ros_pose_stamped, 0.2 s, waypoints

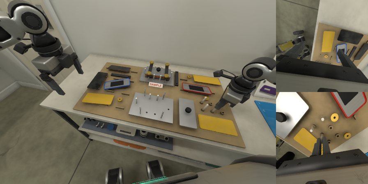R 310 -426 68, 0 0 -100, 60 -80 0, 7. L 454 197 192, 0 0 -100, 92 -39 0, 110. Base. Head -10 50. Camera 116 -13 477, 63 -11 -77, -17 -99 0
right_pose: {position: {x: 0.3102, y: -0.4258, z: 0.0680}, orientation: {x: -0.948, y: -0.319, z: 0.001, w: 0.000}}
right_gripper: {position: 0.0065}
left_pose: {position: {x: 0.4541, y: 0.1966, z: 0.1921}, orientation: {x: -0.834, y: -0.551, z: -0.002, w: 0.002}}
left_gripper: {position: 0.1100}
base: {forward: 0.0000, left: 0.0000, turn_left: 0.000}
head: {pan: -0.169, tilt: 0.871}

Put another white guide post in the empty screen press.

right_pose: {position: {x: 0.3103, y: -0.4247, z: 0.1032}, orientation: {x: -0.949, y: -0.317, z: 0.001, w: 0.000}}
right_gripper: {position: 0.0000}
left_pose: {position: {x: 0.4540, y: 0.1967, z: 0.1922}, orientation: {x: -0.835, y: -0.550, z: -0.004, w: -0.001}}
